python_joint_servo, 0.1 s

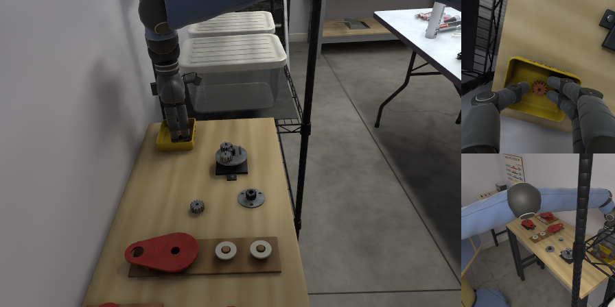R joints 110 -4 -130 55 -66 40 3, 973 74 27, 0 0 -100, -85 53 0, 34, tips 0 -29 177, 15 27 178, -15 28 178. Torso joints 543. Base. Camera 285 556 543, 57 -57 -59, -73 -68 -5
arm.servo_j([1.924, -0.077, -2.277, 0.958, -1.148, 0.693, 0.050])
arm.gripper.move(0.034)
arm.move_thumb(0.000, -0.029, 0.177)
arm.move_index(0.015, 0.027, 0.178)
arm.move_middle(-0.015, 0.028, 0.178)
torso.move(0.543)
base.move(0.000, 0.000, 0.000)

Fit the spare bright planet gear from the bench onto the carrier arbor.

arm.servo_j([1.945, -0.077, -2.273, 0.959, -1.164, 0.707, 0.043])
